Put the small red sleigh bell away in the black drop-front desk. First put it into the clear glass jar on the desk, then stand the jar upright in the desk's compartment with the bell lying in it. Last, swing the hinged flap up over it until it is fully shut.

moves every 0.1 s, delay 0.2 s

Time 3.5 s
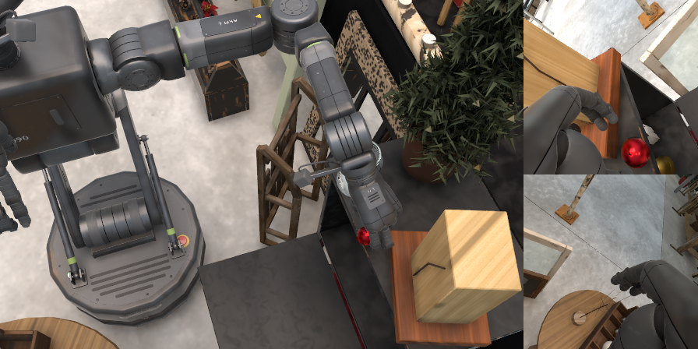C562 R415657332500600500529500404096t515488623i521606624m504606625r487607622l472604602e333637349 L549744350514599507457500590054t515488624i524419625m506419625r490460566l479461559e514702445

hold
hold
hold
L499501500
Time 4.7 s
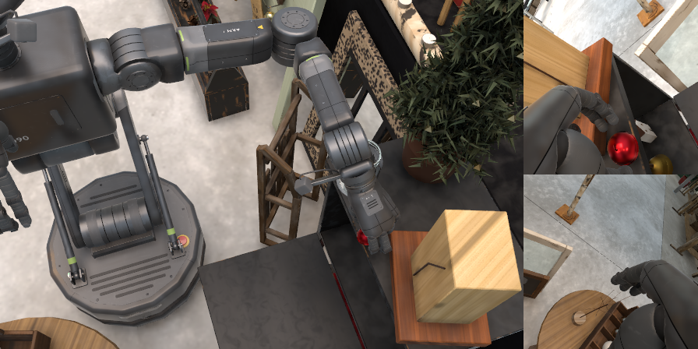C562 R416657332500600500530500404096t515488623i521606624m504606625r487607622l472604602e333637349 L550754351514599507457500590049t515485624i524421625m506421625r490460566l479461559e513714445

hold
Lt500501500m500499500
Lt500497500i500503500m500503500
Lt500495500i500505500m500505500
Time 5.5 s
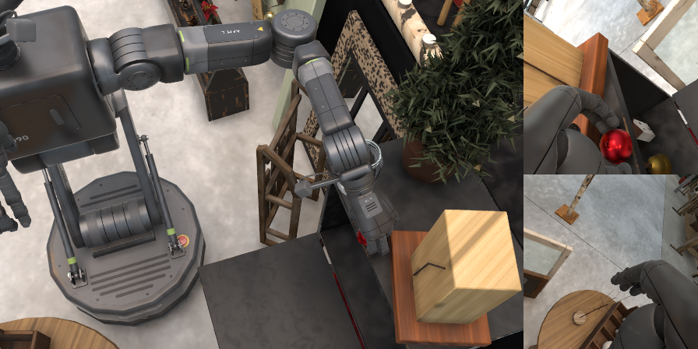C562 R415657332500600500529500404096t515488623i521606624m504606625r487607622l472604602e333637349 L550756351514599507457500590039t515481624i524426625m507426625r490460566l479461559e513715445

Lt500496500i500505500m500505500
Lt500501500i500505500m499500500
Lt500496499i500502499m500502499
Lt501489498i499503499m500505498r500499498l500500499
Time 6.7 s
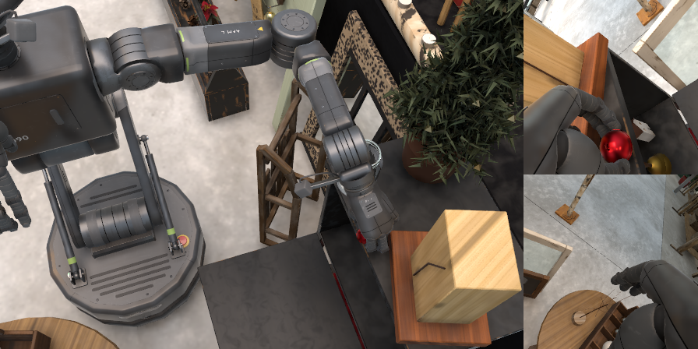C562 R415657332500600500530500404096t515488623i521606624m504606625r487607622l472604602e333636349 L550756351514599507457500590031t515477624i523432625m506431625r490460561l479460555e513715445

L499495500t501485497i500507499l500499498
L499489500i499507498l500499498
L498477500499500501500t501485496m500508497r499499498
L497464501499500502500i499507498l500499499
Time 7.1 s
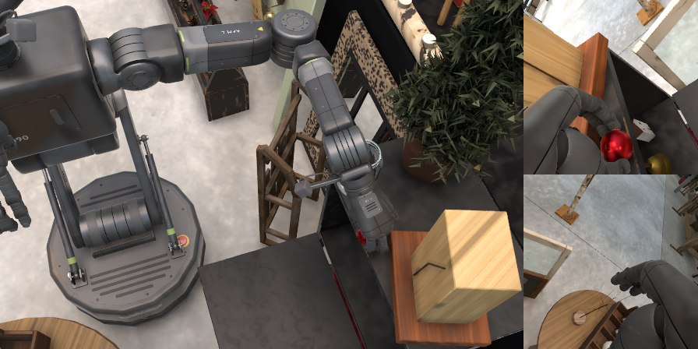C562 R416657332500600500529500404096t515488623i521606624m504606625r487607622l472604602e333637349 L550755351514599507457500590030t515477624i524432626m506431625r490459558l479459552e513714445

L496452503498499503500t501484496
L496445506498499503500r500498499
L496446513498499503500t501483496
L496450524499499504500i499508498
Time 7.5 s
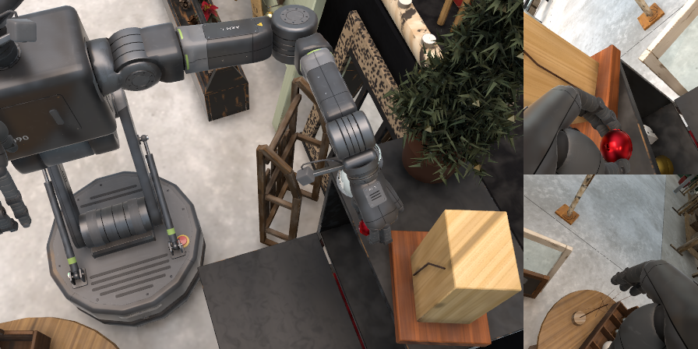C562 R415657332500600500529500404096t515488623i521606624m504606625r487607622l472604602e333637349 L549740352511599505456501590030t515477624i524432625m506431625r490458556l478458551e514709445

L496460536498499505500m500509497
R499499500 L498472546498499505500
L499485551499499504500
L499495551499499504500
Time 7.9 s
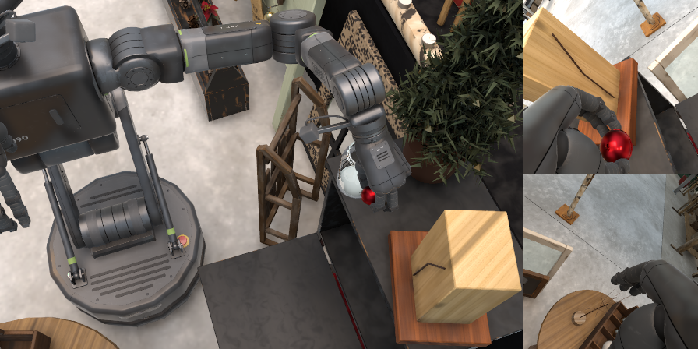C562 R415657332500600500529500404096t515488623i521606624m504606625r487607622l472604602e333637349 L548721363506600501455501589030t515477624i524432625m506431625r490457556l478458551e513719444

L498501542e492526504
L499502530500500502500e494512509
L499501516501500501500e497502509
L499500506
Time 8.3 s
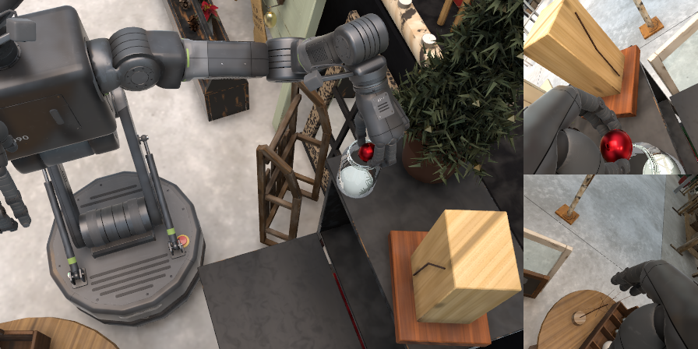C562 R415657332500600500529500404096t515488623i521606624m504606625r487607622l472604602e333637349 L548719382501600499454501589030t515477624i524432625m507431625r490457556l478458551e510731445

hold
hold
hold
L499502499
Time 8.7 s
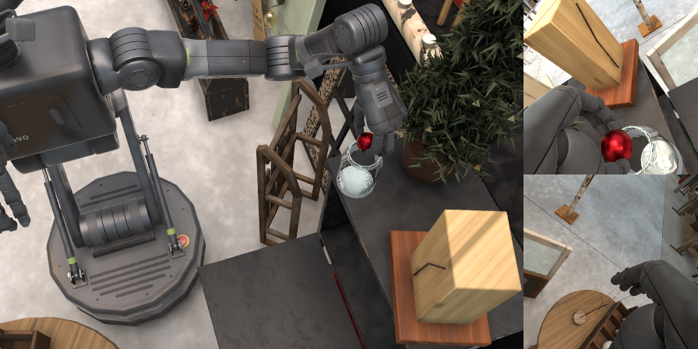C562 R415657332500600500529500404096t515488623i521606624m504606625r487607622l472604602e333637349 L548719385500600499454501589030t515477624i524432625m507431625r490457556l478458551e510731446

L499505499
L499509498
L500511498501499501500e497505505
L500511499e497503507
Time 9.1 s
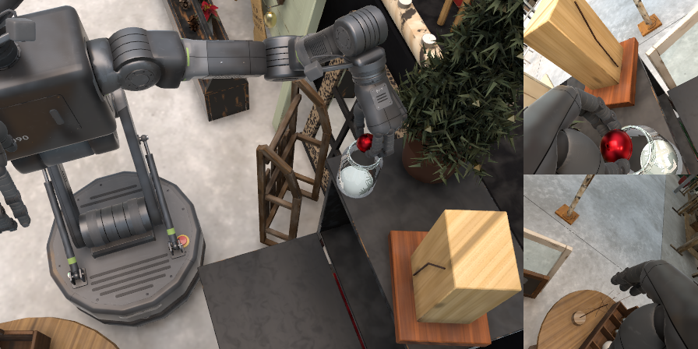C562 R415657332500600500529500404096t515488623i521606624m504606625r487607622l472604602e333637349 L548721385500600500454500589030t515477624i524432625m507431625r490457556l478458551e509732446

L499508499t501487497i499506498m499506498e497502507
Lt500496499i500502499m500502499
L499500499t500501500i500499500m500499500
Lt500501500i500499500
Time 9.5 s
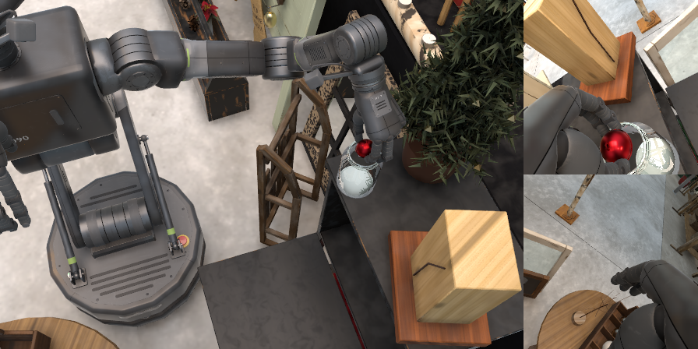C562 R415657332500600500530500404096t515488623i521606624m504606625r487607622l472604602e333637349 L548725384499600501453499588030t515477624i524432625m506431625r490457556l478458551e508733448

Lt500501500i500498500m500498500
Lt500502500i500497500m500498500
L499499500t500504500i500496500m500496500
Lt500503500i500495500m500496500r500501501l500501501
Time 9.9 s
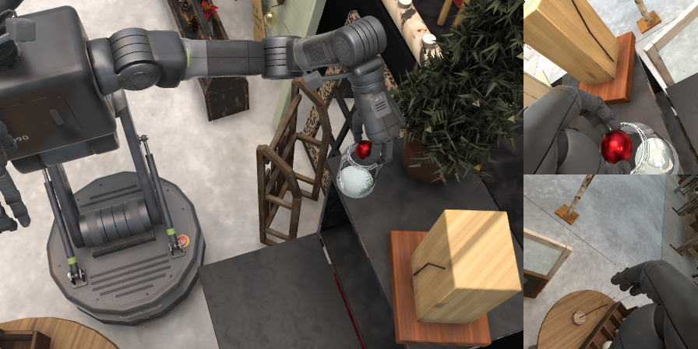C562 R415657332500600500529500404096t515488623i521606624m504606625r487607622l472604602e333637349 L548726384499600501453499588035t515480624i524430625m506429625r490457556l478458551e508733448

Lt500501500r500501502l500500503
Lr500502506l500501504
Lr500501504l501503504
Lr500503504l501502505
